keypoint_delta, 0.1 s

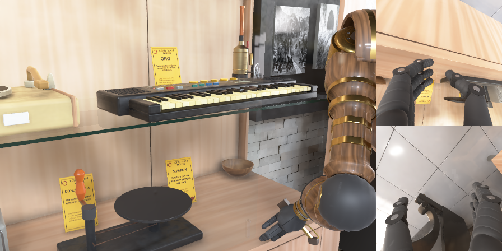R 944 714 1214, 0 100 0, -98 0 20, 126, tips 0 -75 145, 23 74 147, 0 74 147, -23 74 147. L 244 576 967, -51 74 43, -65 0 -76, 24, tips 0 22 145, 23 -21 146, 0 -20 147, -23 -20 147. Camera 1182, 0 23 97, 100 0 0

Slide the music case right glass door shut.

R500500500 L497500495494499495500500502t500502500i500498500m500497500r500497500
